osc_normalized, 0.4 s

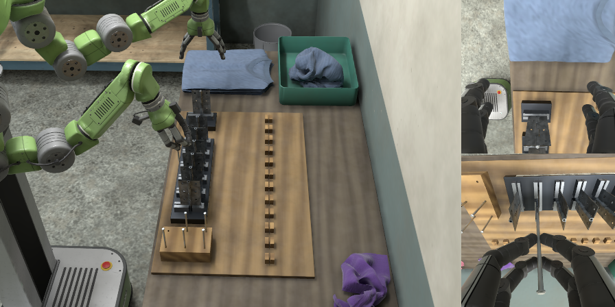R 537 -51 257, 42 -1 -91, 0 100 -1, 1, tips 18 -7 147, 18 9 147, -18 7 146, -18 -6 146. L 550 479 218, 0 7 -100, 100 0 0, 126, tips 19 74 146, 18 -74 147, -18 -74 146, -18 74 147. Base. Camera 751 -1300 1369, -4 73 -68, 100 5 -2

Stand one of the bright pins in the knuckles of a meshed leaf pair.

[0.074, 0.550, -0.002, 0.000, 0.000, 0.000, 1.00, 0.000, 0.000, 0.000, 0.000, 0.000, 0.000, 0.000, 0.000, 0.000, 0.000, 0.000, 0.000, 0.000, 0.000, 0.000, 0.000, 0.000, 0.000, -1.00, 0.000, 0.000, 0.000, 0.000, 0.000, 0.000, 0.000, 0.000, 0.000, 0.000, 0.000, 0.000, 0.000, 0.000, 0.000]
